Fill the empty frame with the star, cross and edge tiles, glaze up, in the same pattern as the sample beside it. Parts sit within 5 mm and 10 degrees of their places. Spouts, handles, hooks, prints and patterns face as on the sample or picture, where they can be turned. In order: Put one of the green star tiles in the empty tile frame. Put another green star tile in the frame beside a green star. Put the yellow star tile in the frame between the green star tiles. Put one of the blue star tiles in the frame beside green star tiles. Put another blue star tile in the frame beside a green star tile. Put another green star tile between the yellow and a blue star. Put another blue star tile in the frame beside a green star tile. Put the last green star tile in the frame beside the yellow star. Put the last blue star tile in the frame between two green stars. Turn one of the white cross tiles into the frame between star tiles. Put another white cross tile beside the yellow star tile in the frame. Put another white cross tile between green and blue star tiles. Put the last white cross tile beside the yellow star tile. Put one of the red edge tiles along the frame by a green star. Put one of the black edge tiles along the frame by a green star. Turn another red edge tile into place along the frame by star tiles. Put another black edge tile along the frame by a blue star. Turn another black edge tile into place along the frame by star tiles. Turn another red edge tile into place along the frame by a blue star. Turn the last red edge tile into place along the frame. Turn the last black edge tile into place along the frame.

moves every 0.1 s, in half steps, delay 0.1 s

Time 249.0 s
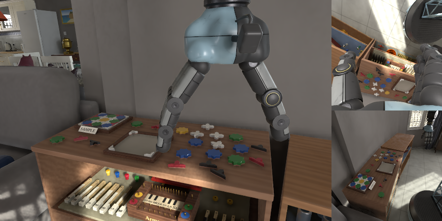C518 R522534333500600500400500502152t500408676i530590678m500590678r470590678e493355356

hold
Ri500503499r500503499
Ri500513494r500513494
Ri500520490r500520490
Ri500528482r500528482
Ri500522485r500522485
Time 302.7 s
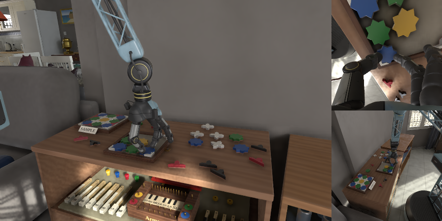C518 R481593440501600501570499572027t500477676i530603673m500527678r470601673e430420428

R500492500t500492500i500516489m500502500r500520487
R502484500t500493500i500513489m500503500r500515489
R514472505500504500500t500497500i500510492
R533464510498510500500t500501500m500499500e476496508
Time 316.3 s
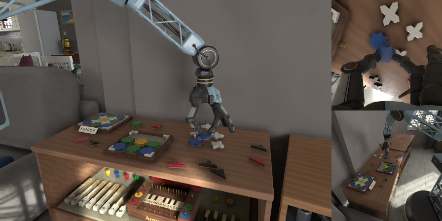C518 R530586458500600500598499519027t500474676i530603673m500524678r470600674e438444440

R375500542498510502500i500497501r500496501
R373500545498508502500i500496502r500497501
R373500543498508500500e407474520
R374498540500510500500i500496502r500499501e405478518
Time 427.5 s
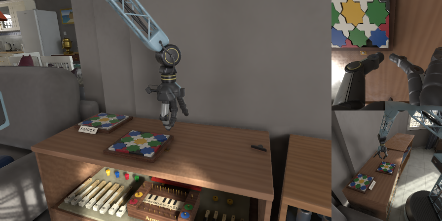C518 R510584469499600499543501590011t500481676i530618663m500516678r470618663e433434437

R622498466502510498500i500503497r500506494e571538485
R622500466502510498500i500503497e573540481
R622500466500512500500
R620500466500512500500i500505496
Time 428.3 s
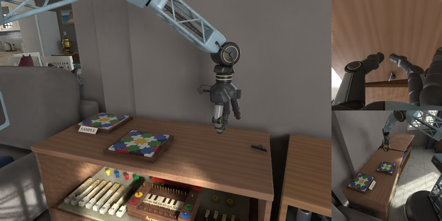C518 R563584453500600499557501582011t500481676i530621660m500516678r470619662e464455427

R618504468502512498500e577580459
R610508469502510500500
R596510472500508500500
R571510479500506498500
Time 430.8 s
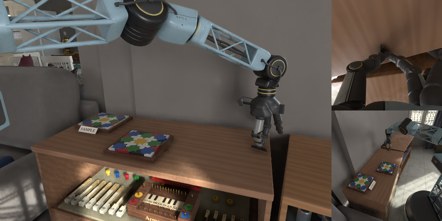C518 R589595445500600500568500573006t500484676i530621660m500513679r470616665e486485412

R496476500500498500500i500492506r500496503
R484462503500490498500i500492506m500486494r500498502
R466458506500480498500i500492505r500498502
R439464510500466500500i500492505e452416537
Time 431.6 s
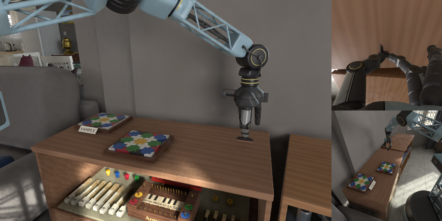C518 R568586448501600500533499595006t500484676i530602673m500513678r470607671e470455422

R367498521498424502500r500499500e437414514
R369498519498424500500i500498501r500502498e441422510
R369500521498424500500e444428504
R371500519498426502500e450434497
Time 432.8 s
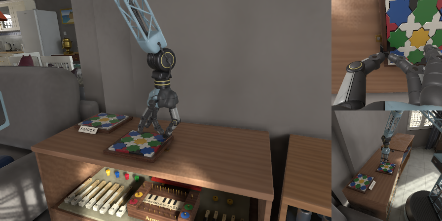C518 R495588459501600500409500540006t500484676i530598675m500513678r470602674e443421422

hold
hold
R500500500500500500500
R500500500
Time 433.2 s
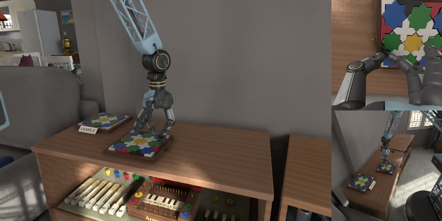C518 R492588460500600500407500537006t500484676i530598675m500513678r470602674e443421422

R500504500502500502500
R502508500502500504500
R502510500
R500510500
R498510500
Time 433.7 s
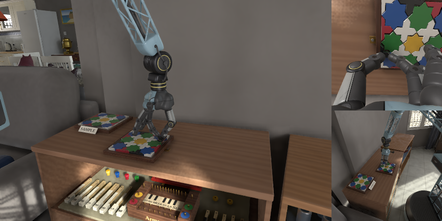C518 R493590460498600500407498537006t500484676i530598675m500513678r470602674e445423421

R500510500
R500510500
R500510500
R500506500
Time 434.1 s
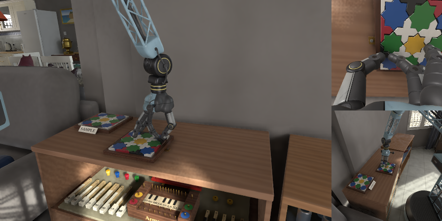C518 R493592460498600500407498537006t500484676i530598675m500513678r470602674e446424422

hold
hold
hold
Rt500508497i500501499m500487495r500506497
R500498500t500505498i500511493m500492497r500514491
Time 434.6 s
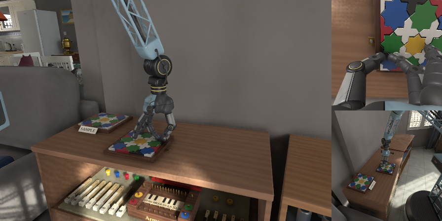C518 R493593460498600501407498537006t500484676i530598675m500513678r470602674e446425422

Rt500500499i500521487m500499499r500519486
R500496500t500498500i500522485m500502500r500514490
R500492500i500516489r500509493
R500482498r500507494
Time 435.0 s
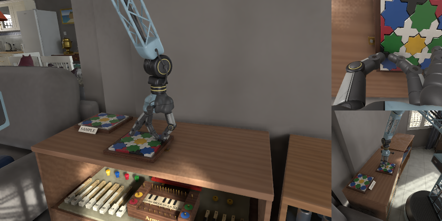C518 R493592460498600501407498537007t500483676i530618663m500514678r470619662e446424422

R498464496t500496500i500505496m500505500
R497448492t500493500i500504496m500507500
R493434484t500490500m500510500
R490428477t500488500m500511500e466446470
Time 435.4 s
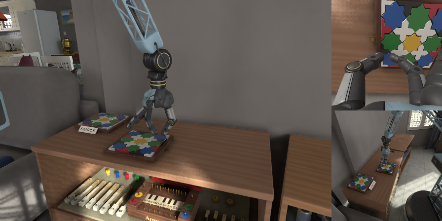C518 R492584459499600501407498537017t500479676i530624658m500519678r470624657e443417417

R488424471t500487500m500512500
R486426463t500487500m500512500
R485432459t500487500m500512500
R485440459t500488500m500512500
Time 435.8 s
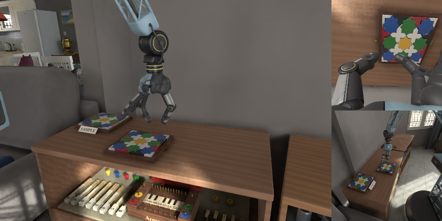C518 R489567451499600501407498537048t500463676i530625657m500535678r470625657e436404408

R488456469t500488500m500512500
R492472476t500487500m500512500
R497488488t500487500m500512500
R498496496t500487500m500512500
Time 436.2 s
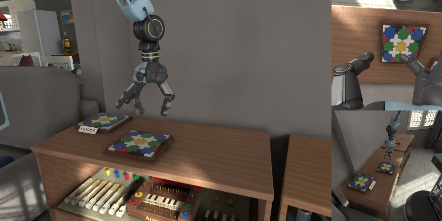C518 R487560446499600501407498537072t500452676i530625657m500547678r470625657e432399403

Rt500487500m500512500
Rt500487500m500512500
Rt500487500m500512500
Rt500487499m500512499
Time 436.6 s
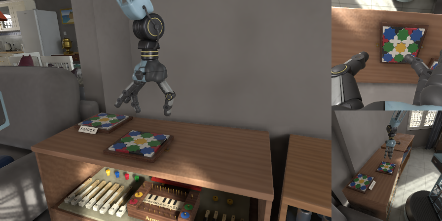C518 R487560446498600501407498537100t500437676i530625657m500561679r470625657e432399403

Rt500486499m500512499
Rt500487500m500512500
Rt500489500m500512500
Rt500488500m500512500
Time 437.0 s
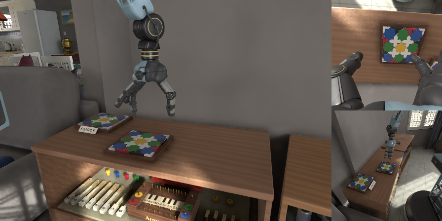C518 R487560446498600501407498537130t500422676i530625657m500576678r470625657e432399403

Rt500491501m500511500
Rt500492501m500509500
hold
Rt500495499
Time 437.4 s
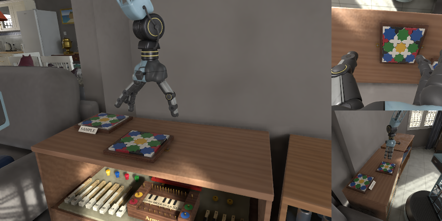C518 R487560446498600501407498537152t500411677i530625657m500590678r470625657e432399403

hold
hold
hold
hold
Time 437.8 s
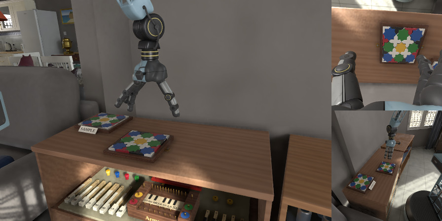C518 R487560446498600501407498537152t500408676i530625657m500591678r470625657e432399403

hold
hold
hold
hold
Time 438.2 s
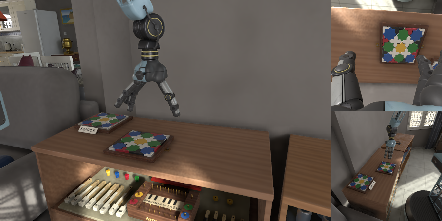C518 R487560446498600501407498537152t500407676i530625657m500591678r470625657e432399403

hold
hold
hold
hold
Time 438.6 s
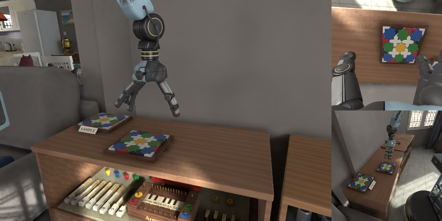C518 R487560446498600501407498537152t500407676i530625657m500591678r470625657e432399403

done
